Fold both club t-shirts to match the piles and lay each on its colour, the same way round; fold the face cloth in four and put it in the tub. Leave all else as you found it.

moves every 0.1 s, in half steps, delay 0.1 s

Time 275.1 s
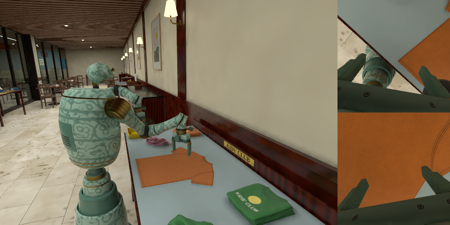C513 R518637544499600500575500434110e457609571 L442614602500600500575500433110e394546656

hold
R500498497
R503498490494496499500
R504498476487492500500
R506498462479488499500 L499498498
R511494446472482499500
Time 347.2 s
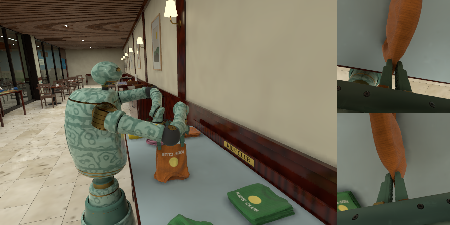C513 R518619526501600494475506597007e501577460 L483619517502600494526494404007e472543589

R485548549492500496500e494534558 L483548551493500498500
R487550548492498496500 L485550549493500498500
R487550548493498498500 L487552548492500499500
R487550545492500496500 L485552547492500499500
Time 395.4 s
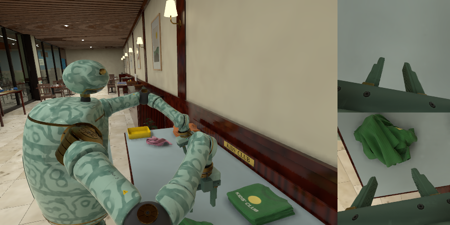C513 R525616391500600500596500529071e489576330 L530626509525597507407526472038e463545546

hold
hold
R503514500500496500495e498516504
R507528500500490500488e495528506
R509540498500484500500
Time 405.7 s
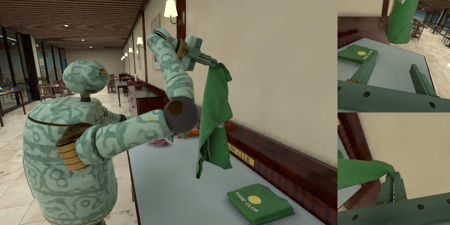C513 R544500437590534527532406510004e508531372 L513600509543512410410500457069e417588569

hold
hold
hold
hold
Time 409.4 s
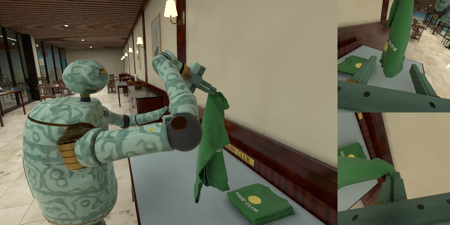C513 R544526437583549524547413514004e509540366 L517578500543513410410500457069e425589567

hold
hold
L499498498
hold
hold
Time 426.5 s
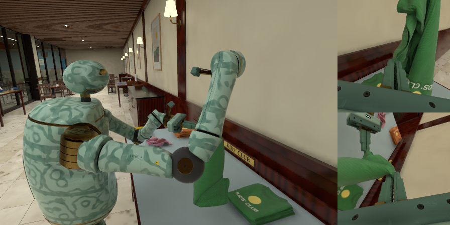C513 R544527437505547588507412546004e511563367 L532566461588508453453522415003e451603537

R498512501505502504500 L483460533529498498500
R497514500506502505500 L481456535530498497500
R497514500506502505500 L482450536532500498500
R497516502507504510500 L482442536530500502500
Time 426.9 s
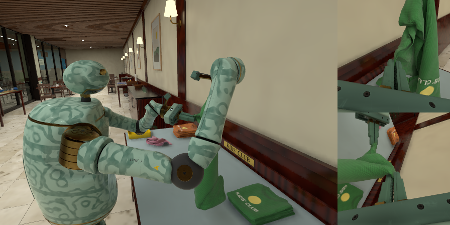C513 R544530437505543590510410542004e510568366 L529559468589516457454541421003e454591546

R495520506507504512500 L484434538528498506500
R493526510508506514500 L484426538529496508500
R490526513508506514500e490542507 L484418538529496508500
R489526516508506514500 L486418534527498509500
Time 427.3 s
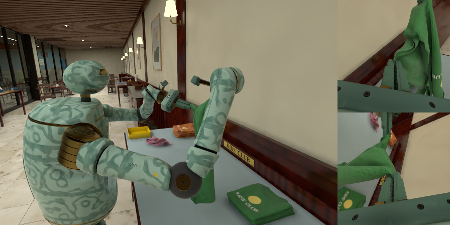C513 R544534439505538592519409537004e509574365 L526545476589527462454556431003e456572553

R487526520507504512500 L488420530526498508500
R487526523510504513500 L491426525526500508500
R487522525513504513500 L495432519525502509500
R486520531513504513500 L498436517523502507500
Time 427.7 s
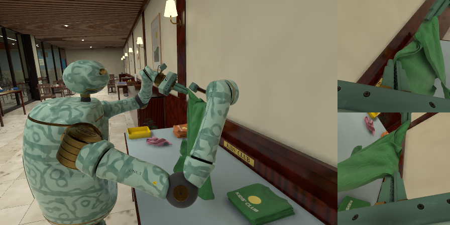C513 R541540443505533594529409530004e507582367 L523529483587539470451566443003e456551554

R484518535511504511500 L499440516523500507500
R484518538511502511500 L501446514520500507500
R485516537510502510500 L501450512518502507500
R486514534507502510500 L503456510514502505500
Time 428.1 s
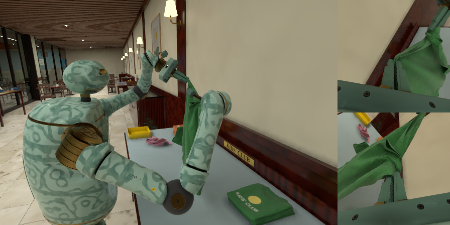C513 R538544450505525597538410521004e504591372 L523517486584549476446571455003e456536551

R488512530506502508500 L503464508512500503500
R492506516 L502480503
L500492500503500500500
hold
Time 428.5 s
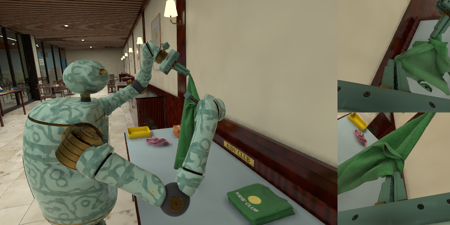C513 R536547456505521598543411517004e502595376 L524510487582553480444573462003e456529547

hold
L497498500
hold
hold
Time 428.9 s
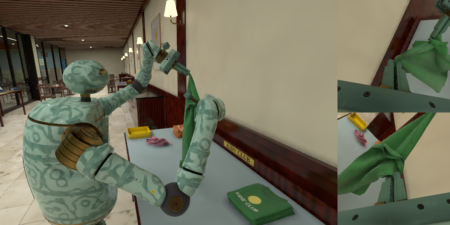C513 R536547456505521598543411517004e502595376 L524510487582553480443573462003e456529547

hold
hold
hold
hold
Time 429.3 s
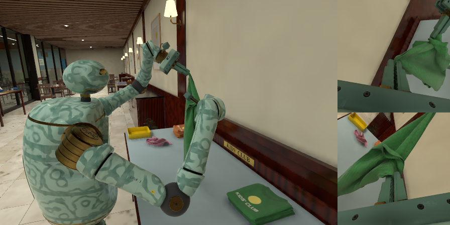C513 R536547456505521598543411517004e502595376 L524510487582553480443573462003e456529547

hold
hold
hold
hold
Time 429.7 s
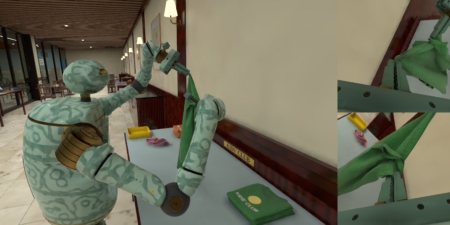C513 R536547456505521598543411517004e502595376 L524510487582553480443573462003e456529547

hold
hold
hold
hold
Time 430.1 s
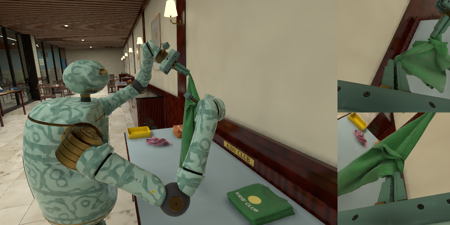C513 R536547456505521598543411517004e502595376 L524510487582553480443573462003e456529547

hold
hold
hold
hold
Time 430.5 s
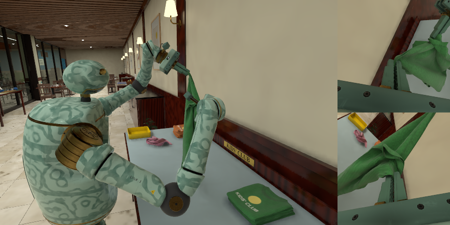C513 R536547456505521598543411517004e502595376 L524510487582553480443573462003e456529547

hold
hold
hold
hold
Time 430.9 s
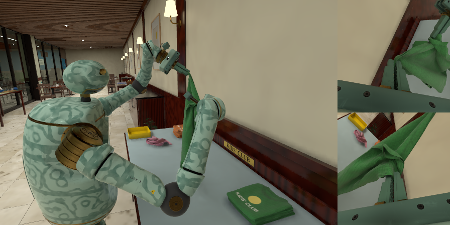C513 R536547456505521598543411517004e502595376 L524510487582553480443573462003e456529547

hold
hold
hold
hold
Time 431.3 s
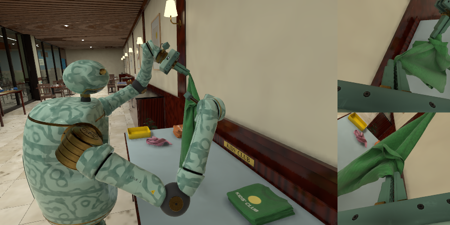C513 R536547456505521598543411517004e502595376 L524510487582553480443573462003e456529547

hold
hold
hold
hold
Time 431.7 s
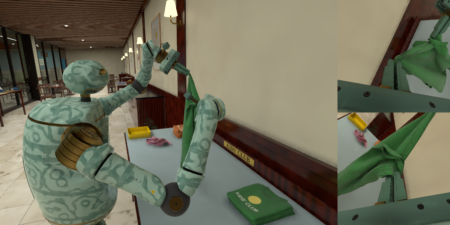C513 R536547456505521598543411517004e502595376 L524510487582553480443573462003e456529547

hold
hold
R493508513500500497500
R488516527502498493500e489522529
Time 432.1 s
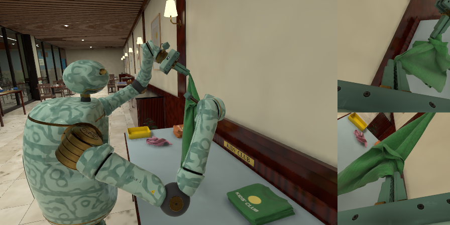C513 R536547456505521598543411517004e502595376 L524510487582553480443573462003e456529547

R487522533502498493500
R488520530503496490500
R488520524503496490500
R489522519501496489504
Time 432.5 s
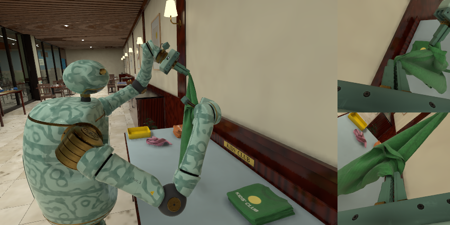C513 R534551462504519598538409516004e500600381 L524510488582553480443573462003e456529547

R490522513501496489500
R492520506503496488534
R494520495503496488500
R493518485503498488505
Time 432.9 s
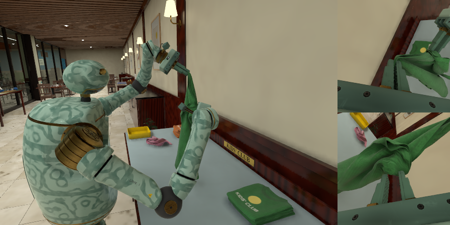C513 R532556465503517599530406515036e497604384 L524510488582553480443573462003e456529547

R494520472504498489500
R495522464503496490500
R497524454501496492500e481522472
R498526446501496492503e478522469
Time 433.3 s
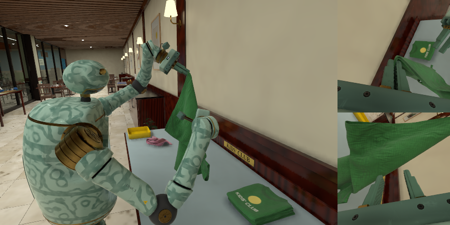C513 R531560460502514599522403513041e493609380 L524510487582553480443573462003e456529547

R499528443501496492500
R499526440501496492500
R498526446503496490500
R499524456502496493500
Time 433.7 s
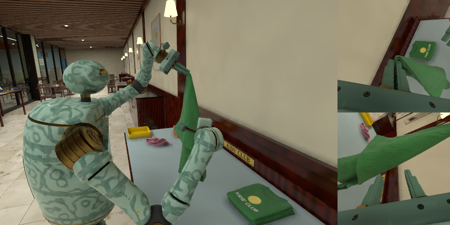C513 R531566448501513599515402513044e488613373 L524510487582553480443573462003e456529547

R498522468502498503500
R499518476500500513500
R498518481500502520500
R499518483500502523500
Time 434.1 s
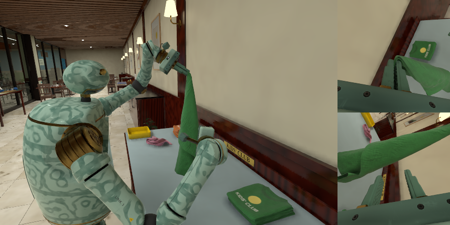C513 R531571440499512599516402512044e484615367 L524510487582553480443573462003e456529547

R499518483500502526500
R499518486500502526500
R498518484500502526500e486506488
R498518484500502526500e486506488
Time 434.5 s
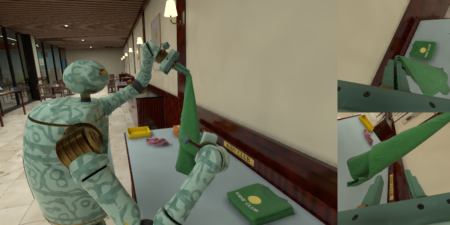C513 R531575436499512599534406511044e481616363 L524510487582553480443573462003e456529547

R499518486500502526500
R499518486500504526500
R497516487500504526500
R497516487500502526500
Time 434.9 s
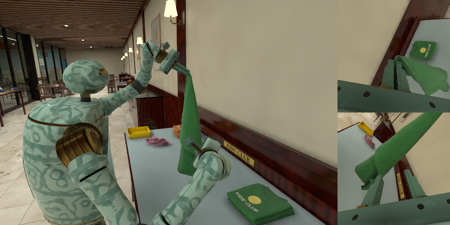C513 R531579433499512599551415511044e478617359 L524510487582553480443573462003e456529547

R499516488500502526500
R499514488500502523500
R499514488500502523500
R500514490500502526500
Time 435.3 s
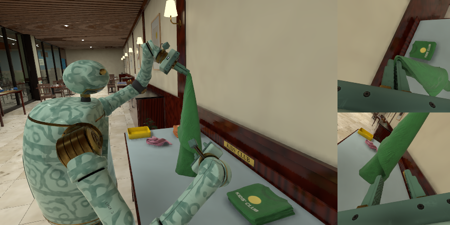C513 R531582431498511599566425510044e476617356 L524510487582553480443573462003e456529547

R498514491500502526500
R498514491500502526500
R498512491500504523500
R500510493500504523500
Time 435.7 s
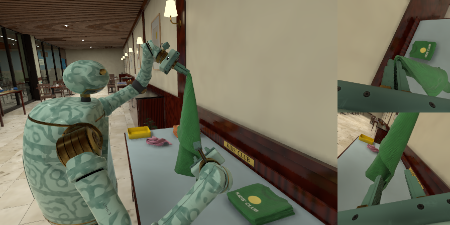C513 R531586429498511599579439509044e474617352 L524510487582553480443573462003e456529547

R498510494500502523500
R498510494500502523500
R500508493500502523500
R499506496499502521500
